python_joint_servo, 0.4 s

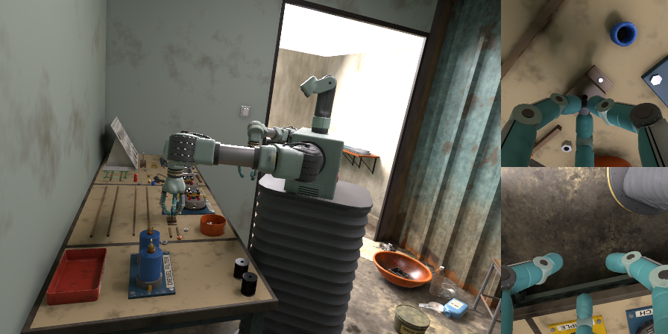R joints 80 69 -74 133 -129 119 123, 351 -313 128, 0 0 -100, 17 99 0, 50, tips 0 -33 147, 28 16 147, -28 16 147. L joints 92 27 -107 91 -114 88 -32, 531 131 44, 0 0 -100, 35 -94 0, 8, tips 0 12 146, 11 -6 146, -10 -6 146. Torso joints 389. Base. Camera -29 1157 550, 24 -94 -24, -95 -28 13
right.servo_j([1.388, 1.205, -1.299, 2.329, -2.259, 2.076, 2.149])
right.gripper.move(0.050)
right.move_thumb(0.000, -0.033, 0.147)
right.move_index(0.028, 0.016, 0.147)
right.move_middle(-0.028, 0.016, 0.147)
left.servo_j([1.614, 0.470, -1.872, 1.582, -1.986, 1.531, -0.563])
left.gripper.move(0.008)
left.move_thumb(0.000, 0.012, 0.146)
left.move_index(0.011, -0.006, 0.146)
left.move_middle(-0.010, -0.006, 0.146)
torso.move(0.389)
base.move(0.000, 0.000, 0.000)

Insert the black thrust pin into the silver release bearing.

right.servo_j([1.388, 1.205, -1.299, 2.328, -2.259, 2.075, 2.149])
right.move_index(0.028, 0.017, 0.147)
left.servo_j([1.743, 0.366, -1.816, 1.558, -1.911, 1.668, -0.482])
left.gripper.move(0.000)
left.move_thumb(0.000, 0.005, 0.142)
left.move_index(0.002, -0.001, 0.141)
left.move_middle(-0.001, -0.001, 0.141)
